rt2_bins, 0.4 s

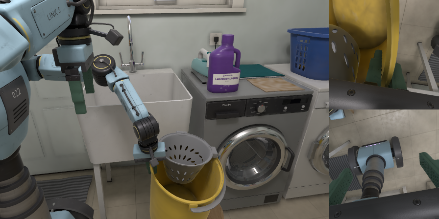R 336 -162 1077, 0 0 -100, 0 -100 0, 110. L 494 5 697, 8 16 -98, -99 12 -6, 9. Camera 447 -649 1264, 13 89 -43, 99 -15 -1

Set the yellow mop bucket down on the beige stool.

0 128 128 128 128 128 128 0 129 124 105 129 102 126 255
